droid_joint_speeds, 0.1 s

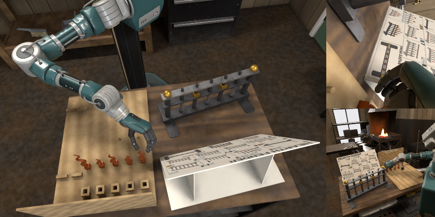R joints 115 96 -123 114 64 -34 -27, 513 -423 72, 46 -43 -77, 71 71 3, 27, tips 15 26 124, 21 67 125, 4 68 125, -13 69 122, -28 70 109. Torso joints 564. Base. Camera 799 -569 823, -39 36 -85, 72 70 -4

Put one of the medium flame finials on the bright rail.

[-0.12, -0.03, -0.04, -0.17, 0.28, 0.25, -0.56, 0.74, -0.005, -0.067, 0.016, 0.000, 0.038, 0.007, -0.010, 0.018, 0.006, 0.000, 0.000, 0.000, 0.000, 0.000, 0.000, 0.000, 0.000, 0.000, 0.00]
